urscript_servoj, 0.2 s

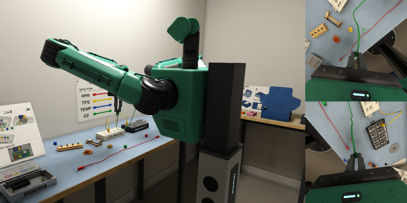R joints 121 47 -111 129 98 -82 6, 456 -198 242, 14 -9 -99, 94 -29 16, 11. L joints 116 30 -105 123 108 -82 31, 433 92 240, 0 9 -100, -84 -55 -5, 11. Torso joints 637. Base. Camera -435 855 504, 62 -76 -18, -77 -64 3
servoj([2.1041, 0.8176, -1.9457, 2.2576, 1.7079, -1.4278, 0.1046]) # right
rq_move(230) # right
servoj([2.0214, 0.5264, -1.8385, 2.1385, 1.8820, -1.4345, 0.5358]) # left
rq_move(230) # left
set_torso([0.637])
set_base([0.000, 0.000, 0.0000])

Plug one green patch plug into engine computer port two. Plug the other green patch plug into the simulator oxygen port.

servoj([2.0744, 0.9461, -1.9381, 2.2474, 1.6586, -1.3204, 0.0667]) # right
rq_move(255) # right
servoj([1.9860, 0.4651, -1.8116, 2.1089, 1.7707, -1.2984, 0.6228]) # left
rq_move(255) # left
set_base([0.000, 0.000, -0.0003])
